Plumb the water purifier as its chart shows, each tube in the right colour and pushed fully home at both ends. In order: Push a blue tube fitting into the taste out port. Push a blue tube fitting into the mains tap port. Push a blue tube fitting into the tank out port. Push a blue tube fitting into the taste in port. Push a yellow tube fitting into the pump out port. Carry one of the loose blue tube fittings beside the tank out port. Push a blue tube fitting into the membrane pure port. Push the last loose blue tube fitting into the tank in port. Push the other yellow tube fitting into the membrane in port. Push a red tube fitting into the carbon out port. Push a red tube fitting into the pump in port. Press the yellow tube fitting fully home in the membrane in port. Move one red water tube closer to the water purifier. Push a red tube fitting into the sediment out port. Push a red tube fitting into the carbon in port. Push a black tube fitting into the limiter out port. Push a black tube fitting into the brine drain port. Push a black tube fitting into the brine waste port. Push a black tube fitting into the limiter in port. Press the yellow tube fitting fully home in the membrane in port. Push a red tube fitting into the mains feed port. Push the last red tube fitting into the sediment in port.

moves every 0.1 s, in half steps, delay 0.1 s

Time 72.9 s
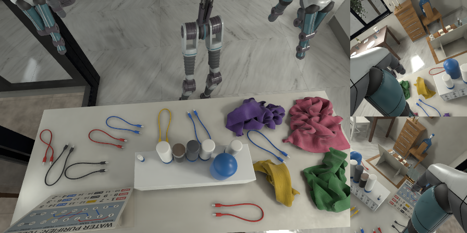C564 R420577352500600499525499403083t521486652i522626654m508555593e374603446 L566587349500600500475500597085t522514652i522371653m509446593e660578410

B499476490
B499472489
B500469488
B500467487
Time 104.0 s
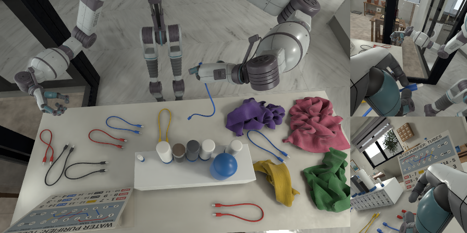C564 R353695363590543497505482402012t524535633i526581635m508554593e346699491 L520646372483570569597500523000t524450633i526422635m509444579e620630427

hold
hold
hold
hold
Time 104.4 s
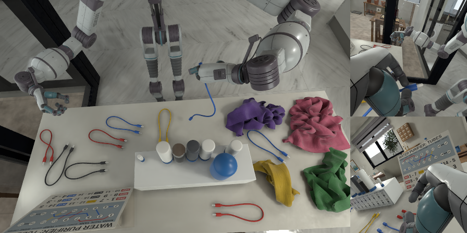C564 R353695363590543497505482402012t524535633i526581635m508554593e346699491 L520646372483570569597500523000t524450633i526422635m509444579e620630427

hold
hold
hold
hold
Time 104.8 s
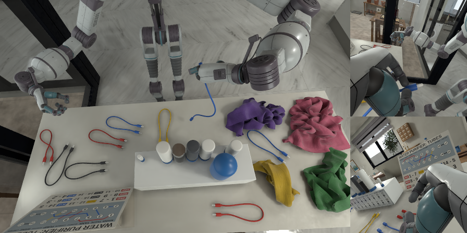C564 R353695363590543497505482402012t524535633i526581635m508554593e346699491 L520646372483570569597500523000t524450633i526422635m509444579e620630427

hold
hold
hold
hold
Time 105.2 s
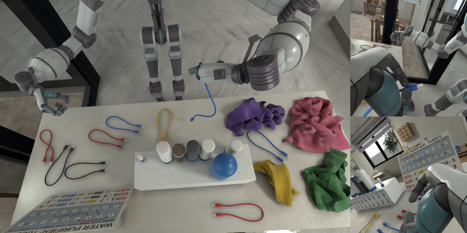C564 R353695363590543497505482402012t524535633i526581635m508554593e346699491 L520646372483570569597500523000t524450633i526422635m509444579e620630427

hold
hold
hold
hold
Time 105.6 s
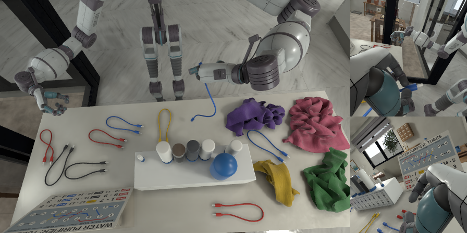C564 R353695363590543497505482402012t524535633i526581635m508554593e346699491 L520646372483570569597500523000t524450633i526422635m509444579e620630427

hold
hold
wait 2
B496500500
B485499500
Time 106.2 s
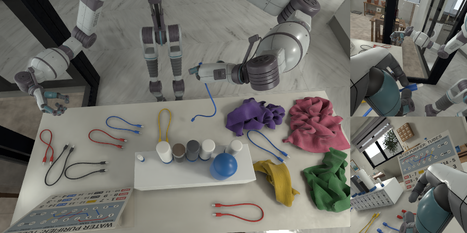C564 R353695363590543497505482402012t524535633i526581635m508554593e346699491 L520646372483570569597500523000t524450633i526422635m509444579e620630427

B470499500
L500494512498500499500 B455500499
B446500499
B442499500
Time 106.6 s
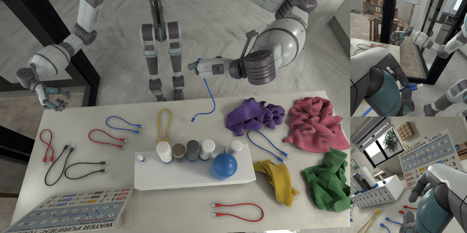C564 R352696372590543497505483402012t524535633i526581635m508554593e345698502 L519647381484570570597500523000t524450633i526422635m509444579e619630438

B445499500
L499504494 B454500500
B468500500
B483500500
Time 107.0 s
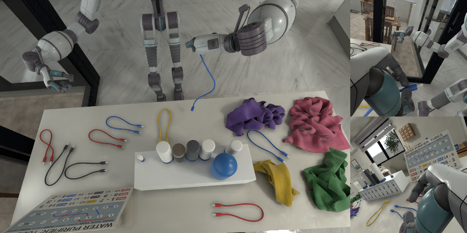C564 R351695398590543496504482402012t524535633i526581635m508554593e344699526 L517646407484571569597500523000t524450633i526422635m509444579e618630461

hold
hold
hold
hold
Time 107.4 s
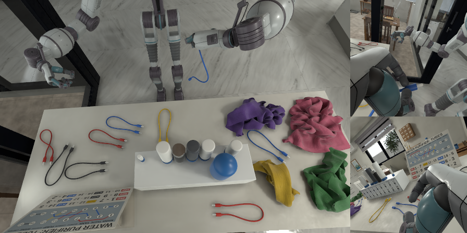C564 R351695402590543496504482402012t524535633i526581635m508554593e344699530 L517646411484571569597500523000t524450633i526422635m509444579e617630466

hold
hold
hold
hold
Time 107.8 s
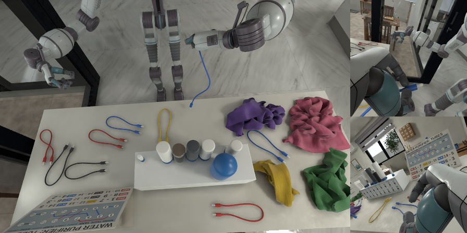C564 R351695402590543496505482402012t524535633i526581635m508554593e344699530 L517646411484571569597500523000t524450633i526422635m509444579e617630465

hold
hold
hold
hold
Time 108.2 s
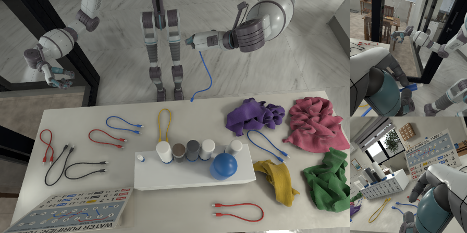C564 R351695401590543496505483402012t524535633i526581635m508554593e344699530 L517646410484571569597500523000t524450633i526422635m509444579e617630465

hold
hold
L501500498500496500500
L500500496500492500500
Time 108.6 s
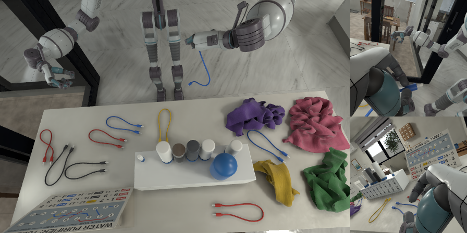C564 R351695401590543496505482402012t524535633i526581635m508554593e344699530 L517646410484571569597500523000t524450633i526422635m509444579e618630466

L502500494498488499500
L502500494497486501500
L503498492497482501500
L503500492498478499500
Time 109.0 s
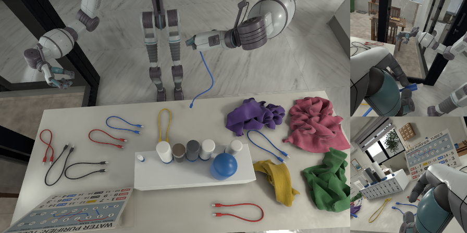C564 R351695401590543496505482402012t524535633i526581635m508554593e344699530 L517646409479571567595500531000t524450633i526422635m509444579e619629468

L504498491497474498500
L503498488496470500500t503481488i504518490
L504498486496466500500t503479487i504520489
L504500486497464498500
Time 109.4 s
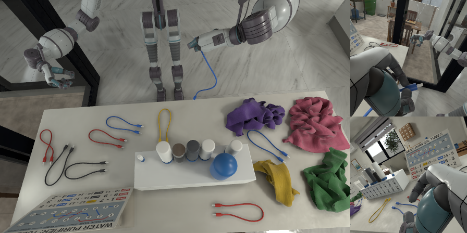C564 R351695401590543496505482402012t524535633i526581635m508554593e344699530 L518646406468573561588500548000t524450633i526422635m509444579e623627475

L504500486497464498500
L504500483497462498500t503480487
L504500483497462498500
L503500485497462498500
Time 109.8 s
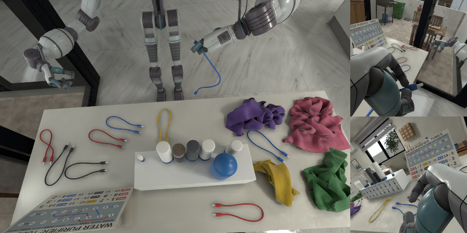C564 R351695401590543496505482402012t524535633i526581635m508554593e344699530 L518646402454574549572499569000t524450633i526422635m509444579e628623484

L503500485497462498500e520468543
L503500485495460497500
L503500485495460497500
L503500485498462496500
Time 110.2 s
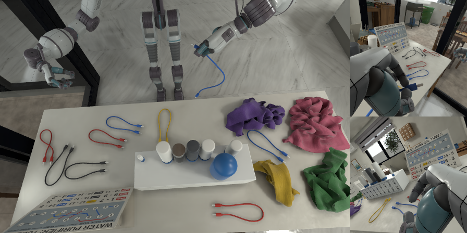C564 R351695401590543496505482402012t524535633i526581635m508554593e344699530 L518646398445576533550499586000t524450633i526422635m509444579e632617493

L503500485498462496500
L503500485498462496500
L503500485498462496500
L503500485499462494500
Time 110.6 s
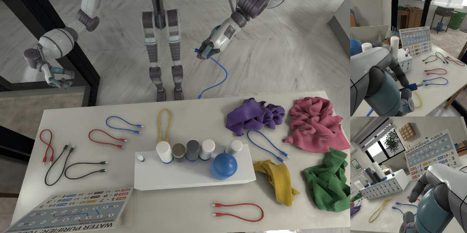C564 R351695401590543496505482402012t524535633i526581635m508554593e344699530 L519646394439578513521500598000t524450633i526422635m509444579e634613499

L503502485499462494500
L503502485499462494500
L501502484500462496500
L501502484500460496500
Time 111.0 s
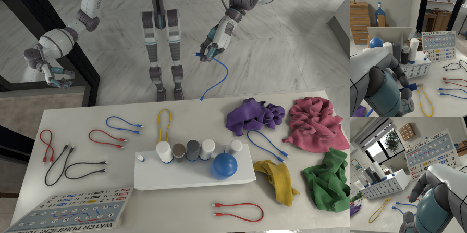C564 R351695401590543496505482402012t524535633i526581635m508554593e344699530 L519646390440580497494500600000t524450633i526422635m509444579e633613498

L501504484502460494500
L501504484500462493500
L501504484499462494500
L501508484500462496500
